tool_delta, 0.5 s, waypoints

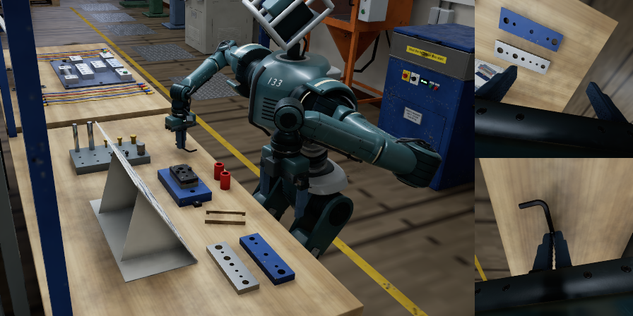R -185 777 1715, 0 100 0, -75 0 -66, 6. L 122 570 971, 0 100 0, 59 0 -81, 110. Base. Camera 809, 2 43 90, 100 -4 0

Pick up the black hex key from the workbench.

R500500489500500500494 L500500500 B500499500
